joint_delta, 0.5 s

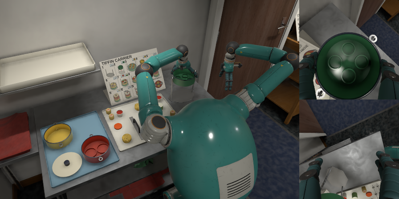R joints 64 116 -34 121 -66 85 52, 368 -396 979, -1 1 -100, -94 34 1, 126, tips 0 -75 146, 12 74 147, -12 74 147. L joints 129 18 -81 66 -84 68 -59, 543 -207 985, 25 -31 -92, -73 -68 3, 126, tips 0 82 142, 12 -80 143, -12 -82 142. Torso joints 408. Base. Camera -516 522 1844, 69 -31 -65, -42 -91 -1

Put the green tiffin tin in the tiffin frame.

Rt500500500i500500500m500500500 L498500497504496497503500t500471509i500519506m500524509 B500500500
